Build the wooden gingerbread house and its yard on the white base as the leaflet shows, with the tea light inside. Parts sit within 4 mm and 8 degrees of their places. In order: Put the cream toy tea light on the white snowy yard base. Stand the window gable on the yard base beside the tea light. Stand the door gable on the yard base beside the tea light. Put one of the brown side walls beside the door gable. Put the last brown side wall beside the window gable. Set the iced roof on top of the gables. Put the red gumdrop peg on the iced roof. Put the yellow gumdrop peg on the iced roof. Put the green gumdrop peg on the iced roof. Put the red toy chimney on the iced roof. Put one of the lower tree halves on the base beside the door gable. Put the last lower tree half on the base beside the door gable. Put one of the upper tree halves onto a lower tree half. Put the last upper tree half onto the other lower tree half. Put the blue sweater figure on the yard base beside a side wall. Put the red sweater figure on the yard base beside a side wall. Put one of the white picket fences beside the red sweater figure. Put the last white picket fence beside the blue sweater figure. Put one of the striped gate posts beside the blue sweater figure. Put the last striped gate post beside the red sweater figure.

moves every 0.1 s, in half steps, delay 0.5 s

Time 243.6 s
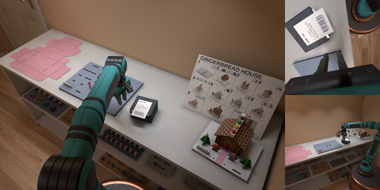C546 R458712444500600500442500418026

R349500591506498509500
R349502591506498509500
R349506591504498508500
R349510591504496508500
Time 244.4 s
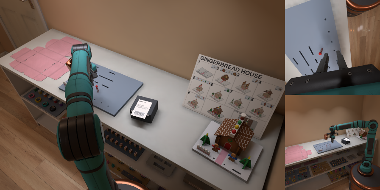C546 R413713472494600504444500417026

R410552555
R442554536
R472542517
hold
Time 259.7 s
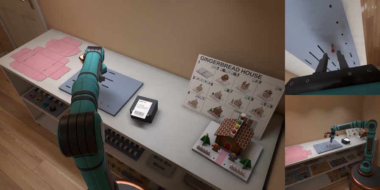C546 R421719484483597519426500432030

hold
hold
R504498498
hold
R504498498
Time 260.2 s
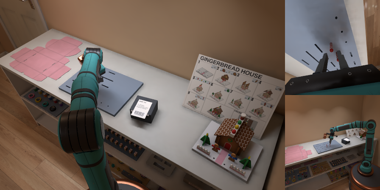C546 R420721485482597519426500432030

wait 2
R501518498
R501536498
R501550498
R501548498
R501532498
hold
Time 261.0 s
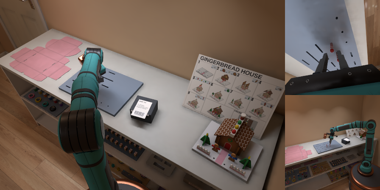C546 R421721485482597519426500432030

hold
R501498498500500500470
hold
hold
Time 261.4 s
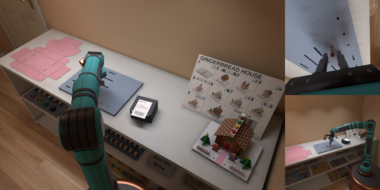C546 R421727485482597519426500432030

hold
hold
hold
R501482498
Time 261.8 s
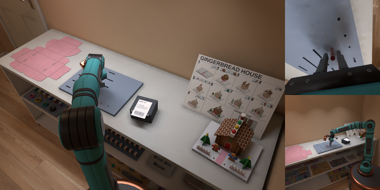C546 R421730485482597519426500432013

R502462497
R507434493
R516416487
R537404470
R562404450
R591414429500502500500
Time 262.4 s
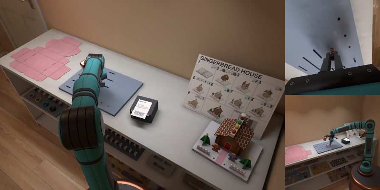C546 R421729485482597519426500432012

R610428415
R623446407
R629462401498502499500
R633474399499504497500
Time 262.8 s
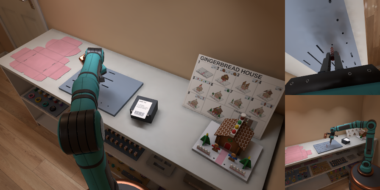C546 R424716483482597519426500432012

R634482397
R634490397499504497500
R634494397
R634498397498504499500
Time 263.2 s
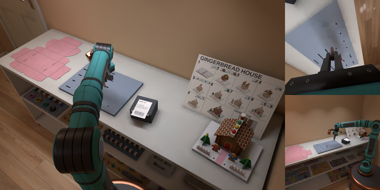C546 R441705470482596520426500433012

R634498397
R634500395
R635500396498502499500
R635500396
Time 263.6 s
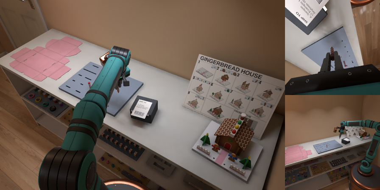C546 R462702454482596520425500434012

R634500397498504499500
R634500397
R634500397498504496500
R635500396
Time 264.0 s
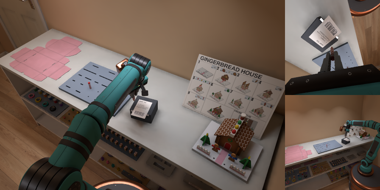C546 R484702437482596521424500435012

R635502396497504498500
R635502396
R635502396498504499500
R635502396
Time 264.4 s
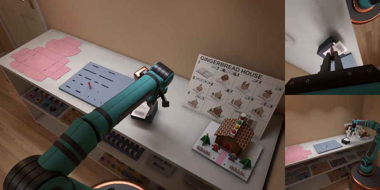C546 R502702423482596521423500436012

R635504396
R634510397498502499500
R634514397
R634522397498504499500
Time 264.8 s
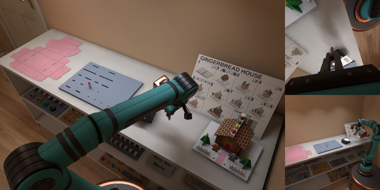C546 R524702407483596521422500438012

R633528399
R628544403497504498500
R616558410
R592574427
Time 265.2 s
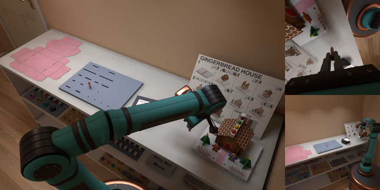C546 R548703389483596522421500439012

R566580448
R537574470
R517560485
R504538493500500500500
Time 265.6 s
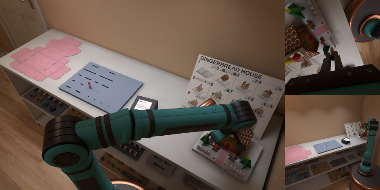C546 R568708373484596522420500440012

hold
hold
hold
hold
